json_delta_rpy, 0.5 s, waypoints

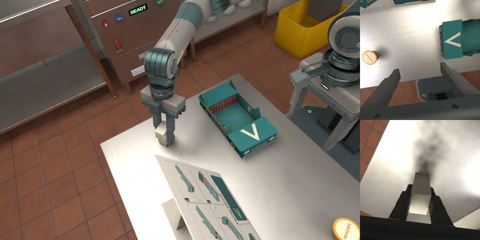R 820 -128 40, 22 12 -97, -49 87 0, 34. L 546 149 202, 0 0 -100, -1 -100 0, 93. Camera 895 316 692, -18 -58 -80, -88 46 -14

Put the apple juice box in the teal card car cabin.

{"right": {"position": {"x": 0.1, "y": 0.6, "z": 33.4}, "rotation": {"roll": 0.0, "pitch": 0.2, "yaw": -0.1}, "grip": 0.23}, "left": {"position": {"x": 0.3, "y": -0.1, "z": -0.1}, "rotation": {"roll": 0.1, "pitch": 0.1, "yaw": -0.4}}}
